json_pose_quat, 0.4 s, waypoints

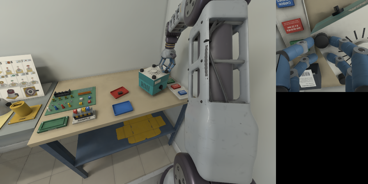R 898 -253 169, 0 0 -100, 13 99 0, 26, tips 18 -21 146, 18 21 147, -18 17 147, -18 -17 147. Base. Head -19 39. Camera 321 162 503, 74 -26 -63, -33 -94 0
{"arm": {"position": [0.898, -0.253, 0.169], "rotation": [0.000, -0.065, -0.998, -0.001], "gripper": 0.026, "thumb": [0.018, -0.021, 0.146], "index": [0.018, 0.021, 0.147], "middle": [-0.018, 0.017, 0.147], "ring": [-0.018, -0.017, 0.147]}, "base": [0.000, 0.000, 0.000], "head": [-0.334, 0.677]}

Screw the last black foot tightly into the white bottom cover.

{"arm": {"position": [0.890, -0.265, 0.169], "rotation": [0.000, -0.444, -0.896, -0.001], "gripper": 0.007, "thumb": [0.018, -0.001, 0.140], "index": [0.018, -0.007, 0.136], "middle": [-0.018, -0.006, 0.136], "ring": [-0.018, 0.006, 0.136]}}
